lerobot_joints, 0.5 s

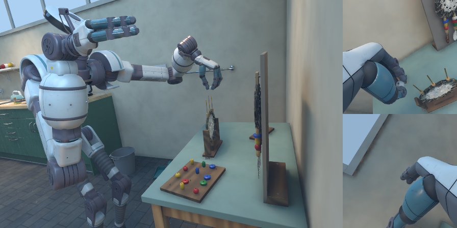R joints 68 14 4 132 19 -82 101, 739 -225 596, 73 68 3, 68 -72 -9, 119, tips 21 -14 152, 30 130 154, 6 130 155. L joints 81 66 -35 121 57 -92 51, 676 367 333, 0 0 -100, -98 -18 0, 10, tips 21 -42 153, 34 -71 154, 9 -73 154. Torso joints 423. Base. Camera 1161 -660 501, -58 77 -25, 81 57 -13
{"right_j1.pos": 67.9, "right_j2.pos": 14.5, "right_j3.pos": 4.2, "right_j4.pos": 132.1, "right_j5.pos": 19.1, "right_j6.pos": -82.2, "right_j7.pos": 100.7, "right_grip.pos": 100, "right_thumb_x.pos": 21.3, "right_thumb_y.pos": -13.6, "right_thumb_z.pos": 151.9, "right_index_x.pos": 30.0, "right_index_y.pos": 129.6, "right_index_z.pos": 153.6, "right_middle_x.pos": 5.7, "right_middle_y.pos": 130.3, "right_middle_z.pos": 154.5, "left_j1.pos": 80.9, "left_j2.pos": 66.3, "left_j3.pos": -35.4, "left_j4.pos": 121.5, "left_j5.pos": 56.8, "left_j6.pos": -92.0, "left_j7.pos": 50.7, "left_grip.pos": 8, "left_thumb_x.pos": 21.2, "left_thumb_y.pos": -41.5, "left_thumb_z.pos": 152.9, "left_index_x.pos": 34.0, "left_index_y.pos": -70.6, "left_index_z.pos": 154.4, "left_middle_x.pos": 9.0, "left_middle_y.pos": -73.3, "left_middle_z.pos": 154.3, "t1.pos": 423.0, "forward.pos": 0.0, "left.pos": 0.0, "turn_left.pos": 0.0}

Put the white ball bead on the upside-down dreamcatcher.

{"right_j1.pos": 67.9, "right_j2.pos": 14.5, "right_j3.pos": 4.1, "right_j4.pos": 132.2, "right_j5.pos": 19.0, "right_j6.pos": -82.3, "right_j7.pos": 100.7, "right_grip.pos": 100, "right_thumb_x.pos": 21.2, "right_thumb_y.pos": -13.5, "right_thumb_z.pos": 151.9, "right_index_x.pos": 30.0, "right_index_y.pos": 129.5, "right_index_z.pos": 153.6, "right_middle_x.pos": 5.7, "right_middle_y.pos": 130.2, "right_middle_z.pos": 154.5, "left_j1.pos": 84.1, "left_j2.pos": 60.5, "left_j3.pos": -38.8, "left_j4.pos": 122.1, "left_j5.pos": 53.8, "left_j6.pos": -95.7, "left_j7.pos": 53.7, "left_grip.pos": 0, "left_thumb_x.pos": 22.2, "left_thumb_y.pos": -52.6, "left_thumb_z.pos": 149.5, "left_index_x.pos": 32.7, "left_index_y.pos": -65.2, "left_index_z.pos": 152.2, "left_middle_x.pos": 8.6, "left_middle_y.pos": -67.9, "left_middle_z.pos": 152.0, "t1.pos": 423.1, "forward.pos": -0.1, "left.pos": 0.0, "turn_left.pos": 0.0}
